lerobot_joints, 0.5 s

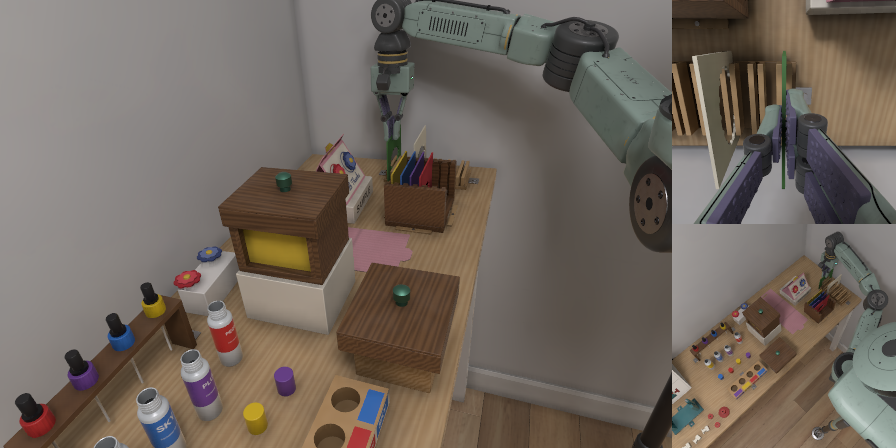R joints 76 102 -86 65 103 -99 81, 691 -411 113, 0 6 -100, 100 0 0, 2. Torso joints 617. Base. Camera 426 545 497, 35 -77 -53, -93 -36 -9
{"j1.pos": 75.6, "j2.pos": 102.5, "j3.pos": -85.9, "j4.pos": 64.5, "j5.pos": 103.1, "j6.pos": -99.5, "j7.pos": 81.0, "grip.pos": 2, "t1.pos": 617.4, "forward.pos": 0.0, "left.pos": 0.0, "turn_left.pos": 0.0}

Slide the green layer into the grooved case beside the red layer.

{"j1.pos": 72.6, "j2.pos": 107.5, "j3.pos": -82.7, "j4.pos": 57.4, "j5.pos": 104.8, "j6.pos": -105.9, "j7.pos": 78.6, "grip.pos": 0, "t1.pos": 617.9, "forward.pos": 0.0, "left.pos": 0.1, "turn_left.pos": 0.0}
